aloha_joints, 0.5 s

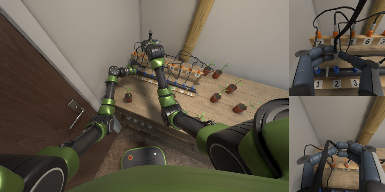R joints -10 28 99 6 -55 95, 802 -165 1142, 84 -43 -35, -43 -90 6, 0, tips 0 -8 128, 12 7 130, -12 7 130. L joints -10 28 70 70 -67 20, 772 -49 995, 82 -51 -24, -55 -83 -10, 5, tips 0 11 128, 12 -11 130, -12 -12 131. Torso joints 620. Base. Camera 102 -9 1610, 50 -7 -86, -13 -99 0
[-0.176, 0.484, 1.228, 1.225, -1.162, 0.352, 0.04, 0.000, 0.011, 0.128, 0.012, -0.011, 0.130, -0.012, -0.012, 0.131, -0.174, 0.495, 1.719, 0.109, -0.955, 1.664, 0.00, 0.000, -0.008, 0.128, 0.012, 0.007, 0.130, -0.012, 0.007, 0.130, 0.620, 0.000, 0.000, 0.000]

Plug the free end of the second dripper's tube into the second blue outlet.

[-0.176, 0.485, 1.137, 1.261, -1.132, 0.261, 0.00, 0.000, 0.001, 0.122, 0.012, -0.002, 0.125, -0.012, -0.003, 0.127, -0.173, 0.496, 1.720, 0.109, -0.955, 1.665, 0.01, 0.000, -0.010, 0.129, 0.012, 0.009, 0.130, -0.012, 0.009, 0.131, 0.620, 0.000, 0.000, 0.000]
